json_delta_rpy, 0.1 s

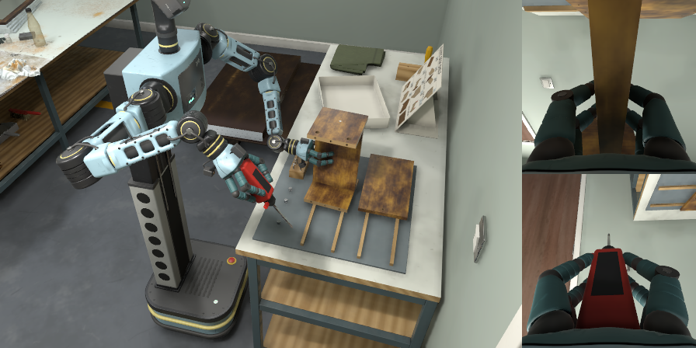R 462 -441 510, 74 -6 -67, 9 100 0, 35, tips 18 -27 129, 19 24 130, -19 25 130, -19 -25 130. L 579 139 182, 99 -12 0, 12 99 0, 9, tips 18 13 130, 19 -12 130, -19 -12 130, -19 13 131. Base. Camera 697 -1242 1277, -21 73 -65, 97 25 -3

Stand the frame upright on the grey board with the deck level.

{"right": {"grip": 0.18}, "left": {"position": {"x": -3.0, "y": 14.3, "z": 0.0}, "rotation": {"roll": 0.0, "pitch": 0.0, "yaw": 1.0}, "grip": 0.00}, "base": {"forward": -0.1, "left": -4.2, "turn_left": -1.1}}
